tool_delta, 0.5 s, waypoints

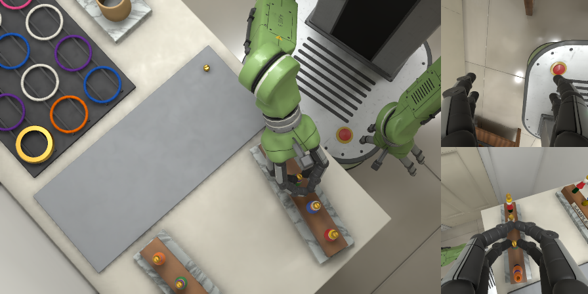R 139 1214 115, 28 77 -58, -90 0 -43, 0, tips 18 -6 146, 18 7 146, -18 11 147, -18 -13 146. L 427 1753 245, 18 98 -10, -79 20 57, 126, tips 18 74 147, 18 -74 147, -18 -74 147, -18 74 147. Base. Camera 2146, 0 99 14, 100 0 0

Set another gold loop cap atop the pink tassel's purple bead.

R495500506500500500500t500502499i500497498m500495498r500505498 L500500500 B500500500
